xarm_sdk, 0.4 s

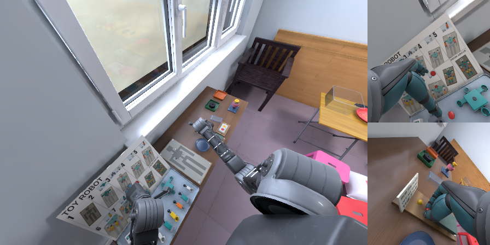R 343 -563 29, -14 1 -99, -4 -100 0, 2, tips 16 35 124, 16 58 125, 7 45 63, -10 43 56. L 389 -16 179, 0 0 -100, -100 0 0, 96, tips 15 12 123, 21 -106 124, 4 -106 125, -13 -107 122. Base. Camera 202 -60 813, 34 -49 -80, -82 -57 0
right.set_servo_cartesian([342.7, -563.4, 29.3, -179.9, 7.9, -2.2])
right.set_gripper_position(16)
right.move_thumb(15.8, 34.6, 124.0)
right.move_index(15.8, 57.8, 125.4)
right.move_middle(6.8, 45.2, 62.9)
right.move_ring(-10.0, 43.0, 55.6)
left.set_servo_cartesian([389.4, -16.4, 179.3, 180.0, 0.0, -90.0])
left.set_gripper_position(850)
left.move_thumb(15.0, 12.0, 123.1)
left.move_index(21.1, -105.6, 124.2)
left.move_middle(4.0, -106.2, 125.3)
left.move_ring(-12.6, -106.9, 121.5)
base.move(0.0, 0.0, 0.0)

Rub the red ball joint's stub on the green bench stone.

right.set_servo_cartesian([339.5, -576.9, 28.1, -179.5, -1.8, -3.0])
right.set_gripper_position(0)
right.move_thumb(16.1, 44.3, 121.4)
right.move_index(16.8, 49.6, 122.7)
right.move_middle(6.8, 45.4, 63.0)
right.move_ring(-10.0, 43.1, 55.5)
left.set_servo_cartesian([388.7, -16.9, 179.3, 179.9, 0.0, -90.0])
